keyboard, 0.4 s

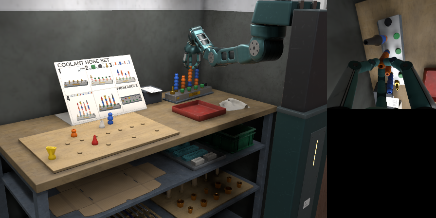R 169 374 1982, -3 97 23, 5 24 -97, 13, tips 0 -14 151, 12 7 152, -14 8 151. Base. Camera 548, 1 31 95, 100 -2 0

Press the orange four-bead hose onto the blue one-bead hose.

> a1 f13 w1 z7 index 0 1 0
